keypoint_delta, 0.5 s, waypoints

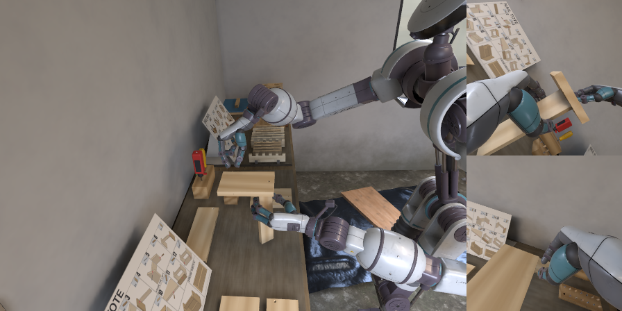R -56 562 941, -4 95 -30, -99 0 14, 2, tips 21 42 153, 24 75 155, 8 54 93. L 51 670 847, -46 -8 88, 88 3 47, 48, tips 22 -24 153, 30 -92 154, 7 -92 155. Base. Camera 1704, -5 49 87, 100 9 0

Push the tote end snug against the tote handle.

R498510499506499500497499501t500500500i499500500m500500499 L500505500486500493512500507t498459487i500528493m500514497 B500500500
